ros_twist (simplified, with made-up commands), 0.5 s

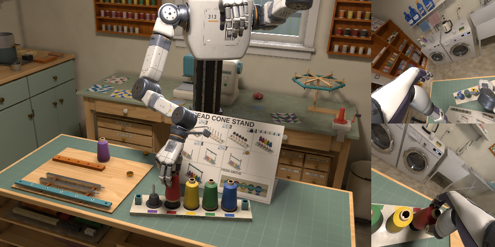R 612 -276 126, 0 0 -100, 77 -63 0, 40, tips 16 18 125, 24 73 125, 6 72 125, -10 43 56, -22 42 51. L 558 -96 635, 0 0 -100, -100 0 0, 96, tips 15 12 123, 21 -106 124, 4 -106 125, -13 -107 122, -28 -104 102. Base. Camera 1734 -420 840, -90 15 -40, 16 99 2

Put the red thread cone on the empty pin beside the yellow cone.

right_twist: {linear: {x: -0.001, y: 0.000, z: -0.048}, angular: {x: 0.00, y: 0.00, z: 0.00}}
right_gripper: {position: 0.025}
right_thumb: {thumb_x: 0.000, thumb_y: 0.000, thumb_z: 0.000}
right_index: {index_x: 0.000, index_y: 0.000, index_z: 0.000}
right_middle: {middle_x: 0.000, middle_y: 0.000, middle_z: 0.000}
right_ring: {ring_x: 0.000, ring_y: 0.000, ring_z: 0.000}
right_little: {little_x: 0.000, little_y: 0.000, little_z: 0.000}
left_twist: {linear: {x: 0.000, y: 0.000, z: 0.000}, angular: {x: 0.00, y: 0.00, z: 0.00}}
left_gripper: {position: 0.096}
left_thumb: {thumb_x: 0.000, thumb_y: 0.000, thumb_z: 0.000}
left_index: {index_x: 0.000, index_y: 0.000, index_z: 0.000}
left_middle: {middle_x: 0.000, middle_y: 0.000, middle_z: 0.000}
left_ring: {ring_x: 0.000, ring_y: 0.000, ring_z: 0.000}
left_little: {little_x: 0.000, little_y: 0.000, little_z: 0.000}
cmd_vel: {linear: {x: 0.000, y: 0.000}, angular: {z: 0.000}}
